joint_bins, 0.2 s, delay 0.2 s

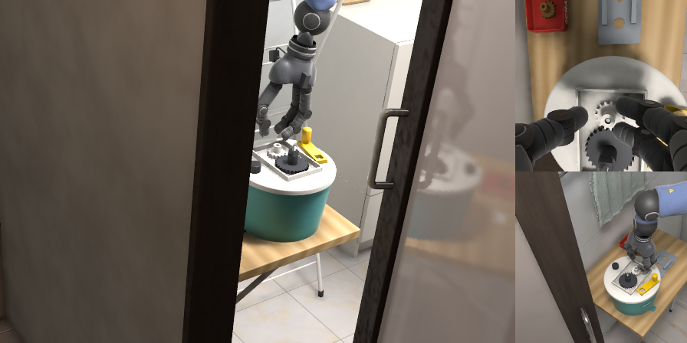R joints 115 49 -117 108 -73 2 -40, 790 -340 214, 20 -3 -98, -97 -12 -20, 28, tips 0 -26 176, 15 24 178, -15 24 178. Torso joints 634. Base. Camera 1647 1129 1083, -42 -75 -50, -89 44 10

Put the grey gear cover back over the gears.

130 133 117 135 124 97 125 47 128 128 128 128 128 128 128 128 128 128 128 128 128
